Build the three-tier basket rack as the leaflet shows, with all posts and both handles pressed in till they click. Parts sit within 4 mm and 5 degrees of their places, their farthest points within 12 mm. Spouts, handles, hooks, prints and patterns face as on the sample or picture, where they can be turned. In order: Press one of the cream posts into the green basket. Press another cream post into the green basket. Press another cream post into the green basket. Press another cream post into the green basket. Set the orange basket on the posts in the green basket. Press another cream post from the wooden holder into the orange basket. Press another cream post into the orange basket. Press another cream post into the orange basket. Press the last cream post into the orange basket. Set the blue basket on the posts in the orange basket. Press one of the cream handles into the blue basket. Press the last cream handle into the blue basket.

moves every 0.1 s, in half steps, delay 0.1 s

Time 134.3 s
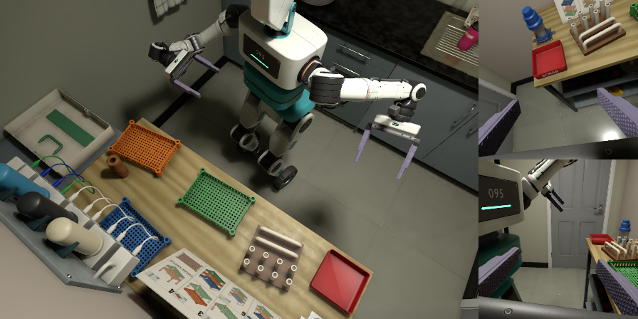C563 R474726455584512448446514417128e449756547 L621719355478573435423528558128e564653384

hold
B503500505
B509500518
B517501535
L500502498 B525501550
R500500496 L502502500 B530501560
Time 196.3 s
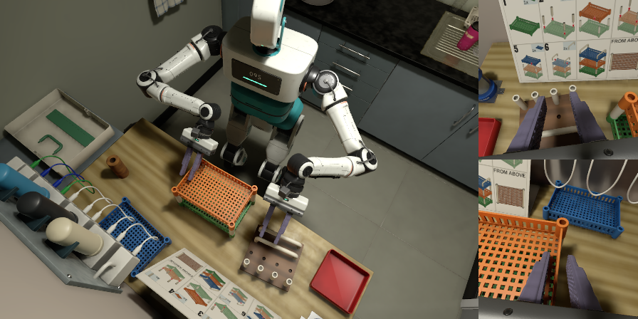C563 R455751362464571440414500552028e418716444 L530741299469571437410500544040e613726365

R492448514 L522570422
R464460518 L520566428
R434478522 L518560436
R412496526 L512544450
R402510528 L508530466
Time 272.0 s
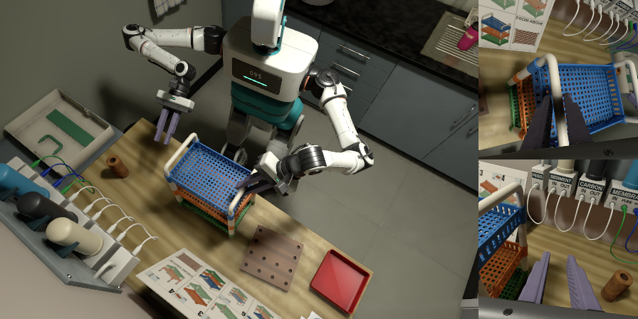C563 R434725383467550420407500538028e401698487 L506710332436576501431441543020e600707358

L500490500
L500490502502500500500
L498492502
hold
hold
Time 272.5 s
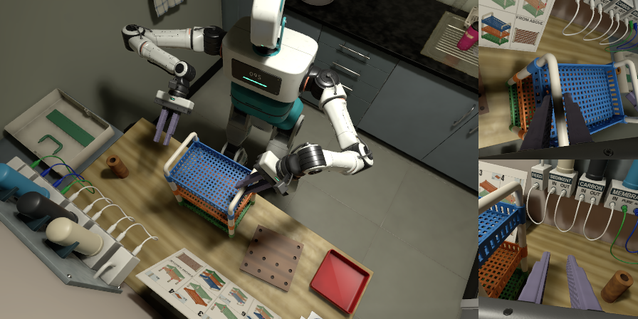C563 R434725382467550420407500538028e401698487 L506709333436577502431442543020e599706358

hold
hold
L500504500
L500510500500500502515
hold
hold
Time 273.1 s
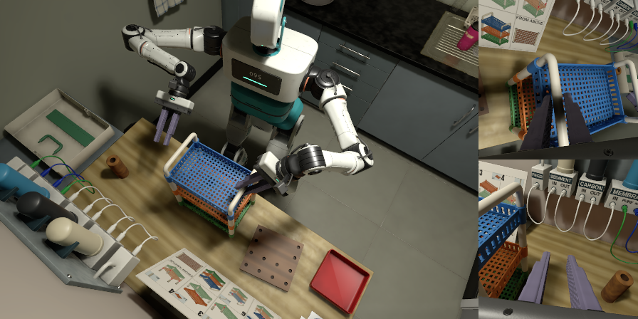C563 R434725382467550420407500538028e401698487 L506710332436577502431441543020e600707358

hold
L502500500
L514488500
L528472500
L546460500
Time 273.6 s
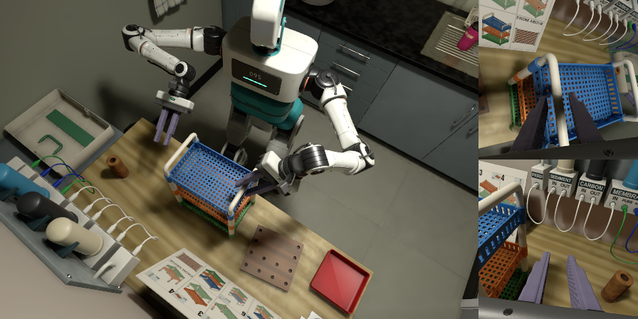C563 R434725382467550420407500538028e401698487 L508708332436576502431441543035e601706358

L564456500
L584460500
L598464500502500500535
L596468502
L586470504e554480524
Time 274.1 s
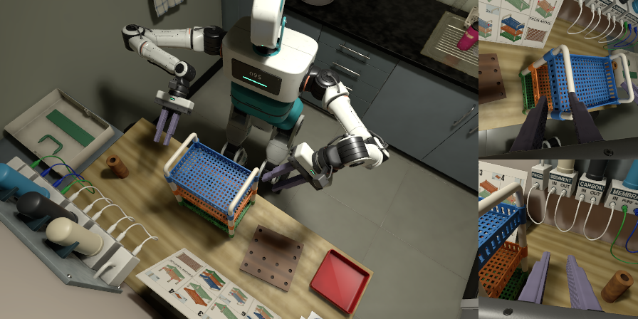C563 R434725382467550420407500537028e401698487 L529697333435576502431441542035e611702361

L564476502e542476520
L544484502e526488514
L522494500e514494508
Le504496502
hold
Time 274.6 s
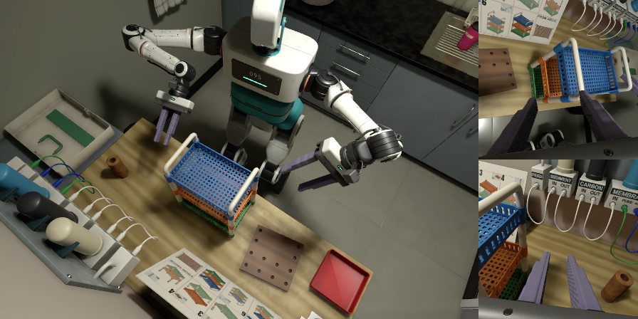C563 R434725382467550420407500538028e401698487 L542692333435576502431441542070e621698366

hold
hold
hold
hold
hold
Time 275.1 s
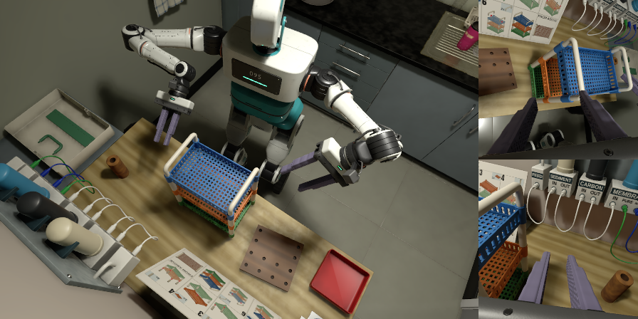C563 R434725382467550420407500538028e401698487 L542693333436576502431441542070e621698366

hold
hold
hold
hold
hold
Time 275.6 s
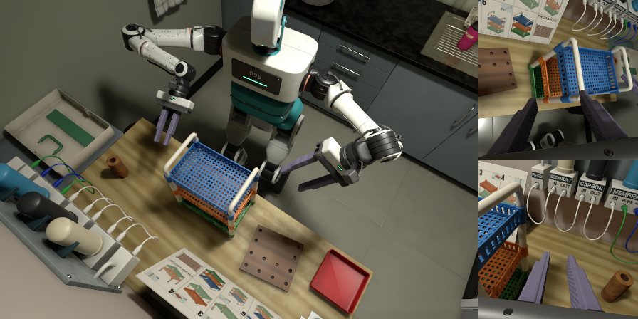C563 R434725382467550420407500538028e401698487 L542693333436576502431441542070e621698366

done
